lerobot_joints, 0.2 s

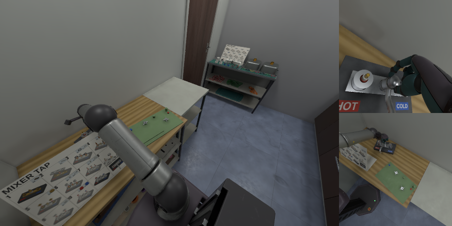R joints -4 58 -6 57 4 27 2, 793 21 107, 1 0 -100, 100 -4 1, 3, tips -1 34 124, 29 61 125, 6 45 69, -10 42 62, -22 41 56. Torso joints 685. Base. Camera -4 90 756, 46 -56 -68, -77 -64 0
{"j1.pos": -3.7, "j2.pos": 58.4, "j3.pos": -5.7, "j4.pos": 57.2, "j5.pos": 3.9, "j6.pos": 26.8, "j7.pos": 1.9, "grip.pos": 3, "thumb_x.pos": -0.6, "thumb_y.pos": 34.4, "thumb_z.pos": 124.4, "index_x.pos": 28.9, "index_y.pos": 60.7, "index_z.pos": 124.8, "middle_x.pos": 6.5, "middle_y.pos": 44.6, "middle_z.pos": 69.2, "ring_x.pos": -9.9, "ring_y.pos": 42.0, "ring_z.pos": 61.6, "little_x.pos": -22.2, "little_y.pos": 40.8, "little_z.pos": 56.1, "t1.pos": 685.3, "forward.pos": 0.0, "left.pos": 0.0, "turn_left.pos": 0.0}

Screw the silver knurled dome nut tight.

{"j1.pos": -3.7, "j2.pos": 58.5, "j3.pos": -5.7, "j4.pos": 57.1, "j5.pos": 3.9, "j6.pos": 26.8, "j7.pos": 1.9, "grip.pos": 0, "thumb_x.pos": 11.4, "thumb_y.pos": 42.4, "thumb_z.pos": 123.4, "index_x.pos": 23.9, "index_y.pos": 52.7, "index_z.pos": 121.8, "middle_x.pos": 6.5, "middle_y.pos": 44.5, "middle_z.pos": 68.4, "ring_x.pos": -9.9, "ring_y.pos": 42.0, "ring_z.pos": 60.7, "little_x.pos": -22.0, "little_y.pos": 40.8, "little_z.pos": 56.2, "t1.pos": 685.3, "forward.pos": 0.0, "left.pos": 0.1, "turn_left.pos": 0.0}
